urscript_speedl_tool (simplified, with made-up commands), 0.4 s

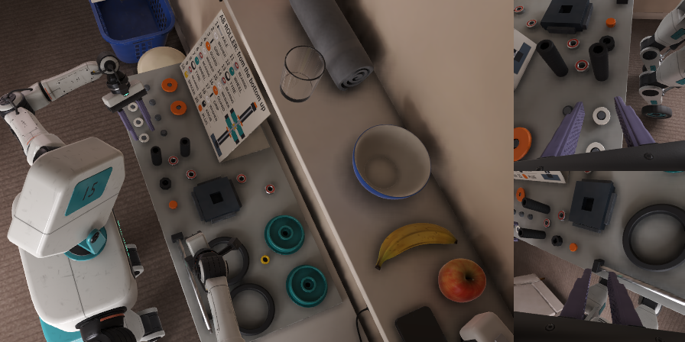R -4 1409 366, -19 87 45, 43 48 -76, 28. L -193 1514 777, 38 79 -48, -78 0 -62, 52. Base. Camera 1586, 12 91 39, 99 -13 0

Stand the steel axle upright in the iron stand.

right: speedl(in_tool([-0.024, 0.047, 0.037, 0.21, -0.04, 1.28]), a=5)
right: rq_move(199)
left: speedl(in_tool([0.000, 0.000, 0.000, 0.00, 0.00, 0.00]), a=5)
left: rq_move(152)
set_base([0.000, 0.000, 0.000])
